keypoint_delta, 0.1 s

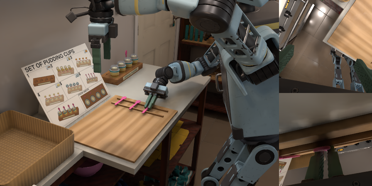R 56 672 1267, -40 51 -76, 89 0 -46, 9. L -104 304 857, 0 100 0, 13 0 99, 110. Base. Camera 1560, 1 43 90, 100 -2 0

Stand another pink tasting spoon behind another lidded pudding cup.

R498484502510502496494502504 B500500500
